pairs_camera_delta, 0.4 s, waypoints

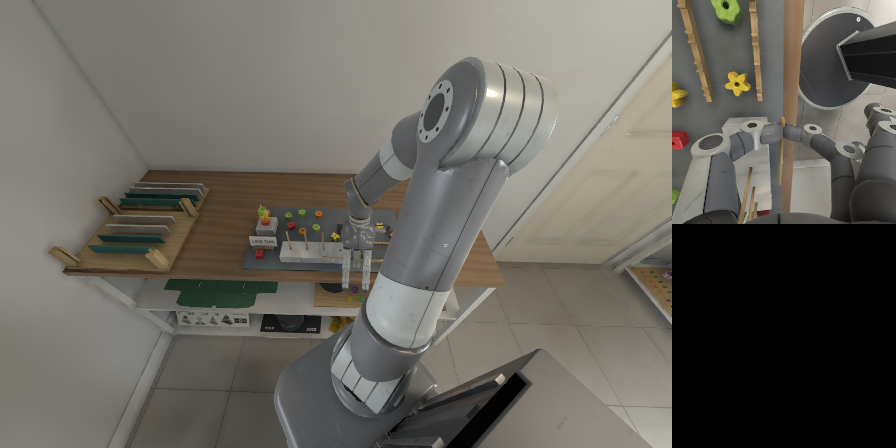R 65 118 837, -1 73 69, -7 68 -73, 0, tips 0 -13 158, 30 109 168, 0 8 160, -30 108 170. Base. Head -33 49. Camera 788, 0 -66 -75

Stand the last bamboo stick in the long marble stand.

position x=+0 y=-40 z=-46 rotation rx=-0.5 ry=+0.3 rz=+0.3 grip=+1 thumb thumb_x=+0 thumb_y=+3 thumb_z=-1 index index_x=+0 index_y=-9 index_z=+5 middle middle_x=+0 middle_y=-4 middle_z=-3 ring ring_x=+0 ring_y=+4 ring_z=-2 | base forward=+0 left=+0 turn_left=+0.0 | head pan=+0.1 tilt=+0.0
